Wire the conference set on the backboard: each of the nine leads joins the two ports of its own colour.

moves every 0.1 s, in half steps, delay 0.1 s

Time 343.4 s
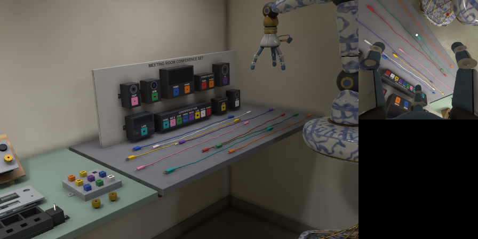C514 R605542668500600499451500413142t500418647i571541647m429541647e660469611

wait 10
B502504497
B507513489
B513525477
B520537466
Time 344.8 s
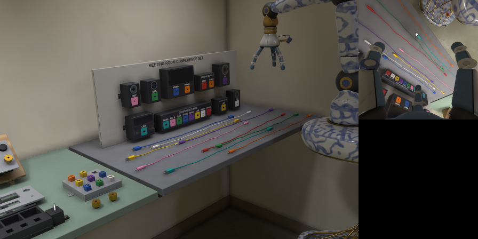C514 R603542668500600499449499414142t500418647i571541647m429541647e656469608

B526546457
B529552452
B531556448
B531556449
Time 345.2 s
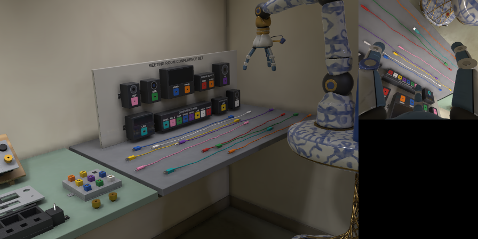C514 R593542665500600499438499422142t500418647i571541647m429541647e638469600

B530552452
B526545458
B520536466
B513525478
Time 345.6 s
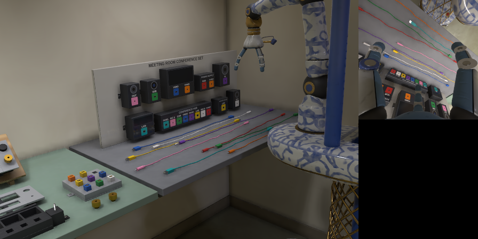C514 R583542665500600499428500430142t500418647i571541647m429541647e620469594

B506512489
hold
hold
hold
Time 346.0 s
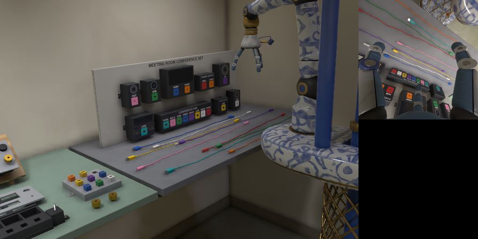C514 R582542665500600499427500432142t500418647i571541647m429541647e617469593

hold
hold
hold
R480508494497504501500t500504500i496498500m504498500
R457518486493510501500t500510500i492495500m508495500
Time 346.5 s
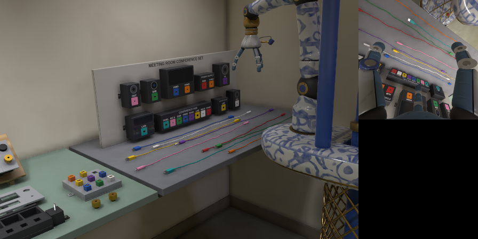C514 R582542665500600499427499432142t500418647i571541647m429541647e617469594

R432534480489518503500t500512500i490494500m510494500
R415544473486522504500t500510500i491495500m509495500
R405550470484524505500t500507500i491495500m509495500
R403552469484524505500t500506500i491495500m509495500
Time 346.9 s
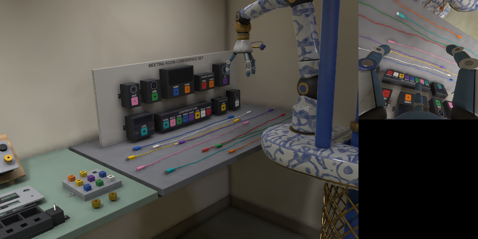C514 R567549660498600491419493442122t500431647i560534647m440534647e611471601

R405554470486524506500t500505500i491495500m509495500
R405554470486524506500t500506500i491495500m509495500
R403552469486524506500t500507500i491495500m509495500
R405552470484524505500t500508500i491494500m509495500
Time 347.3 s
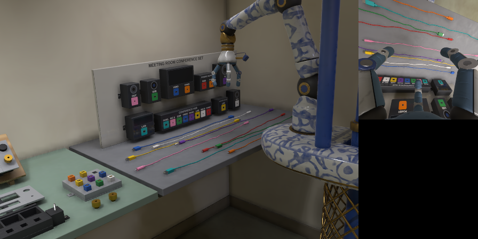C514 R547560653493598481410485458101t500438647i549528647m451528647e601475609

R405552470485524508500t500508500i490494500m510494500
R405554470485524508500t500508500i490494496m510494496
R405554470486526506500t500508500i490494492m510494492
R403554469486526506500t500508500i490494488m510494488
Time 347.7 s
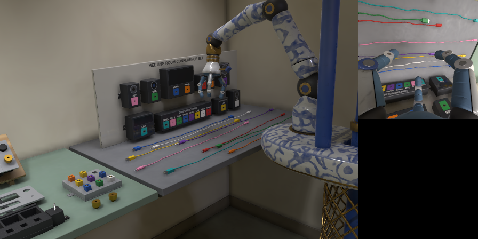C514 R527571647486595472405479476077t500448647i537521645m463522645e590482616

R403552469486524506500t500509497i490494489m510494489
R405552470485524508500t500511492i490495493m510495493
R405554470485526508500t500512488i491495496m509495496
R405554470486526506500t500512489i492496499m508495499
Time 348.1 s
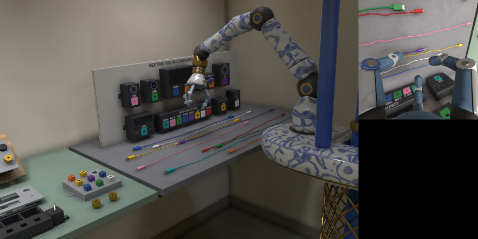C514 R507582640478591465403475496050t500460642i525515633m475515633e579492621

R405554470486524506500t500511492m505497499
R407556471486524506500t500508497i496497500m504497500
R411560471485526508500t500506499i496497500m504498500
R414562470486524509500t500505500i496498500m504498500
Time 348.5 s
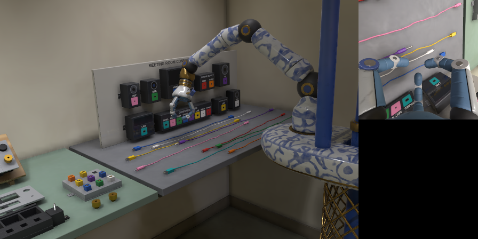C514 R487594634469586460405473515031t500473633i519511633m481511633e568504624

R428560473489520508500t500505500
R444558477492518507500t500507500i498499500m502499500
R466550484495514504500
R482538491498508504500t500500499
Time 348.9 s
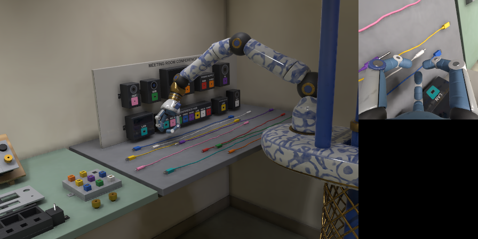C514 R473606628460582458409472531022t500480633i515509633m484509633e561515625

R493520496498504504500t500503497i493496496m507496496
Rt500502500i500500499m500499500
R502500501t500504499i495497497m505497497
Rt500500502i503502502m497502502
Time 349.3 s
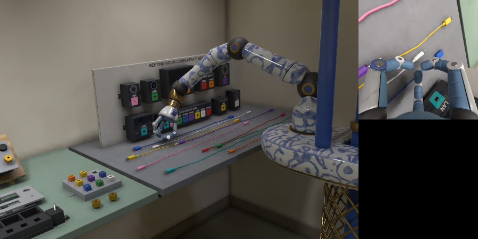C514 R472610627458581458410471533015t500483632i512507631m488507631e560516626

hold
Rt500499501
hold
R500500500
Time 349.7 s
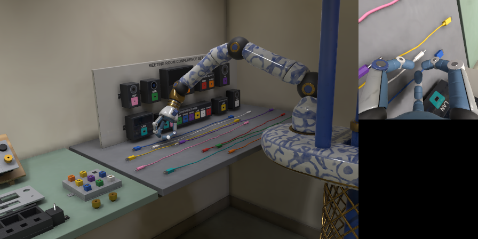C514 R472610627458581458410471533019t500482633i515509633m485509633e561516626

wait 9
R498502499
R496504498
R496508495
R496508495500498500500
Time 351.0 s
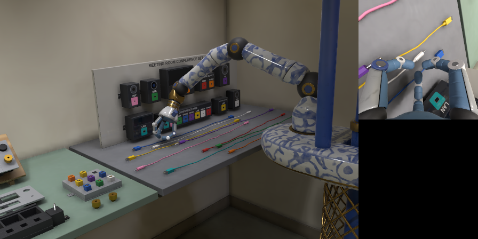C514 R471611627458581458410471533019t500482633i515509633m485509633e560517626

R494508494
R493508496
R496508495
R496508495
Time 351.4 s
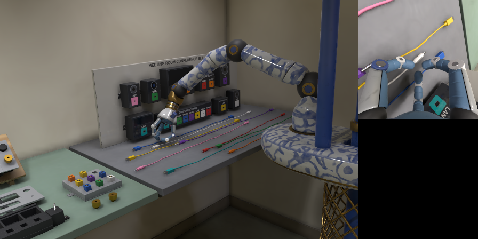C514 R470613626459581458410471532019t500482633i515509633m485509633e559519625

R496508495500498500500
R495508497
R495510497
R496510495
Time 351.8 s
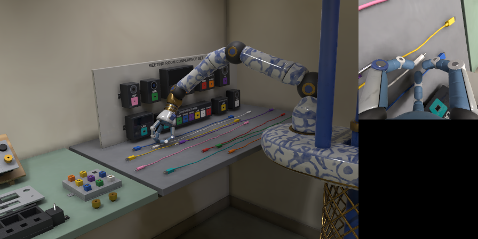C514 R469614625459581458410471532019t500482633i515509633m485509633e558521625

R497510496
R499510497
R498510499
R498510499
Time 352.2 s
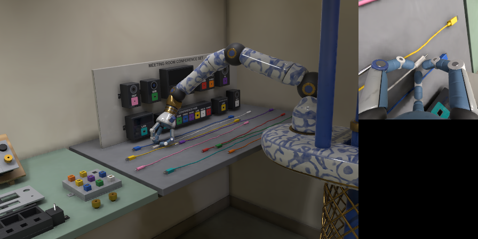C514 R468617625459581458410471532019t500482633i515509633m485509633e557523625

R498510499
R498512499
R500514500
R500498500
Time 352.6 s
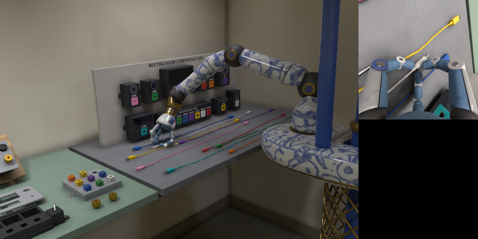C514 R468618625459581458410471532018t500483632i515509633m485509633e556524625

hold
hold
R500502500
hold
hold
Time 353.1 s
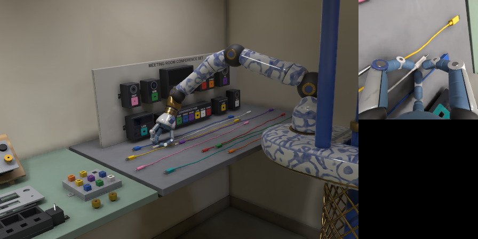C514 R468618625459581458410471532018t500483632i515509633m485509633e557523625

R499504497502500501500t500503501i498498500m502498500
R499508497t500505500i496497500m504497500
R496510498t500505500
R496512498t500505500i495498500m505497500
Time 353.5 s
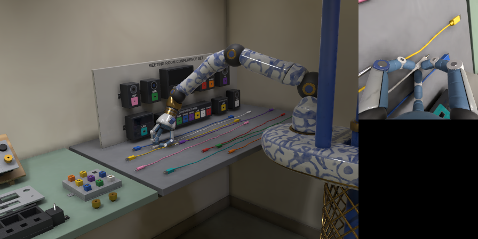C514 R468618624459581458410471531012t500486633i512506633m488507633e556523625

Rt500500499i495498500m505498500
Rt500499500i495498500m505498500
Rt500502499i497498498m503498498
Rt500505498i496497497m505497496
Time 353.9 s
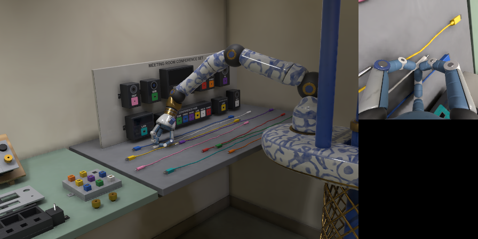C514 R468618624459581458410471532008t500485632i509505632m491505634e556524625

Ri496498497
R496508498
R497500501t500505498m504497496
R499490502i497499499m505497495
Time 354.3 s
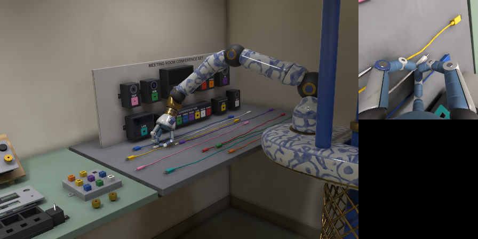C514 R468618624459581458410471531005t500487633i506503630m492506633e556523625

R503482504t500506497i497498499m506496495
R506476506t500506497i496498498m507495495
R510472507t500506496m508495494
R512474507i495497497m508494493
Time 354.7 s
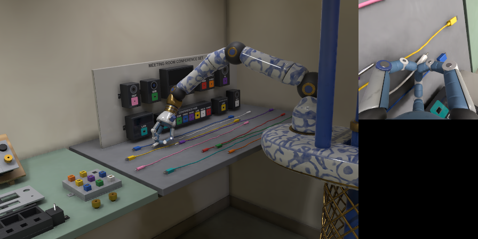C514 R469614625459581458410470531002t500489632i505503629m492506633e558520625

R511476506t500507495i494497496m509494492
R507482504t500508495m510493492
R504490502i493497496m511493491
hold
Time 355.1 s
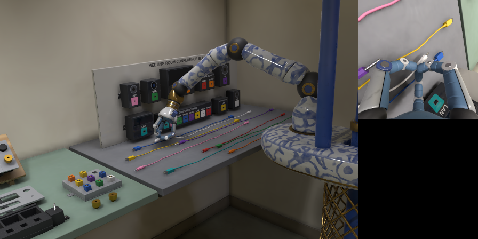C514 R471610626459581458410470531002t500489633i505502629m492506633e560517625

Rt500509494i492496495m513492490
hold
R502496501
R506478506500504500500t500510493i491495494m513491489
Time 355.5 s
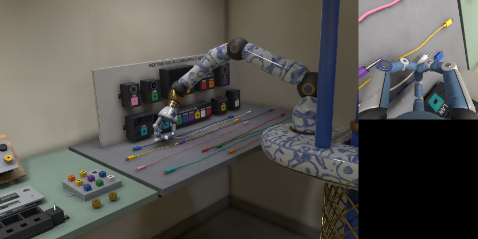C514 R471610626459581458410470531002t500489633i505502629m492506633e560517625

R513456514500510500500
R530438529500520500500
R548432546499528502500
R562446558499534502500
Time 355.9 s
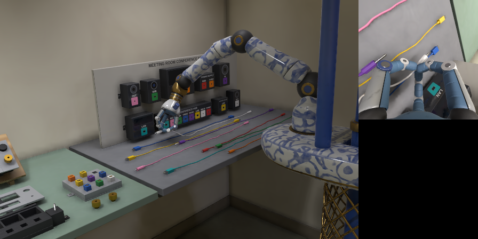C514 R477599632453581464415470543001t500489633i504502630m492506634e568505625

R566468562499538502500
R568484563498540499500
R568490563498538499500t500512492i489494492m515490487
R568494563500538500500t500513490i488493490m517489485
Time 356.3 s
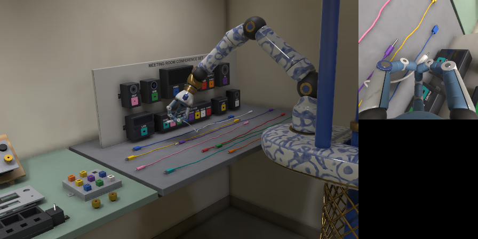C514 R491594645444580478430470565001t500489633i504502630m492506634e580495626

R570496564500538500500t500514489i486493489m518488483
R570498564499538502500t500513491i488494491m517489485e543474500
R570500564499540502500t500511492i490495493m514491487e540478501
R570500564500540500500m514491488
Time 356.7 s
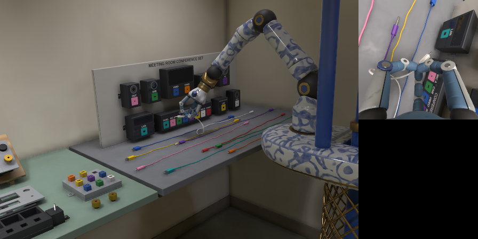C514 R505594659439579494452469582000t500490633i504502630m493505633e590489627

R570500564500538500500t500511492i489494492
R570500564500538500500t500510493i490495493
R567500565500540500500
R568500563500540500500
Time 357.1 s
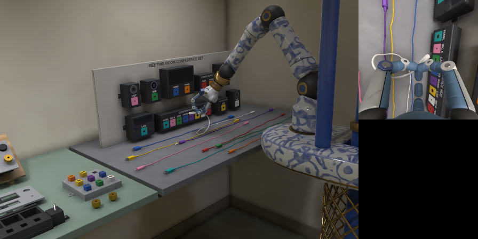C514 R519594673440579511477470592000t500490633i504502630m493505633e598486628

R568502563500538500500t500511492i489494492
R568504563502538501500i490495492
R566508562502540501500
R566514562499540502500e531506519
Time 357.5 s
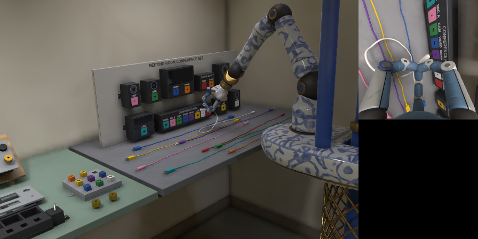C514 R533595687444578528503469595000t500491633i504502630m493505634e606486631

R563522561499538502500
R549536562500538500500
R532544564501540498500i489494492
R504546561503534499500t500512491i487493490m516490486
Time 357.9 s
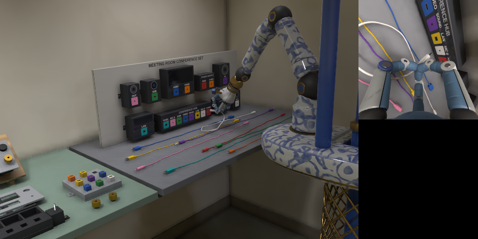C514 R544602700453578541530470591000t500491633i504502630m493505634e601489633

R481544553504528500500t500514490i486492488m518489484
R469534540502520501500t500514489i485492487m519488483
R472524528502512501500
R484512514502506501500m519488482
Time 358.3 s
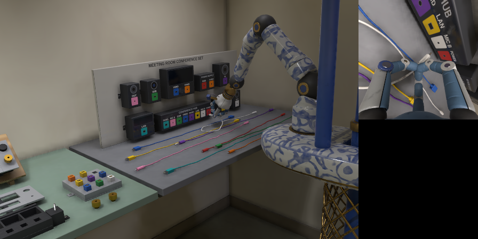C514 R540609709460578548543470585000t500491633i504502631m493505634e588497635

R493504505t500513490i487493489m517489484
Rt500511492i489494492m514491488
hold
hold
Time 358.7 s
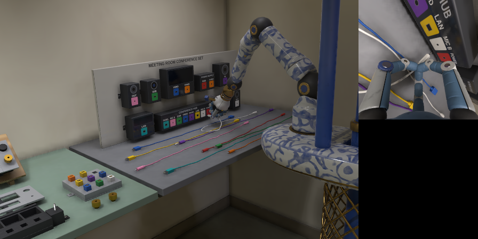C514 R539610710460578549544469584000t500491634i504502631m493505634e586498635

hold
hold
hold
hold
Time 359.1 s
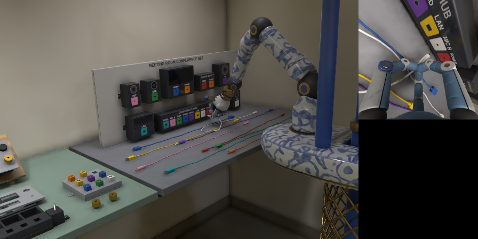C514 R539610710460577549544469584000t500491634i504502631m493505634e586498634

hold
hold
R499498502
R495496504502496501500
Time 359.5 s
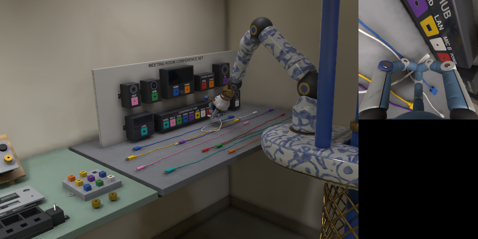C514 R539610710460577549544469584000t500491634i504502631m493505634e586498635

R494496506504492502500
R494496508504492502500
R494494508504492502500
R492494507504492502500e516502513
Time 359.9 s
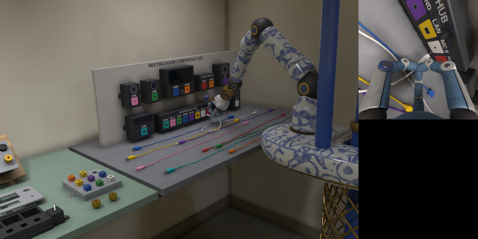C514 R538609712457576549539467586000t500491634i504502631m493505634e587498636

R493494505504492502500e516502513
R494494508504492502500e512502511
R494496506e507504508
R496500507501496503500e505506507
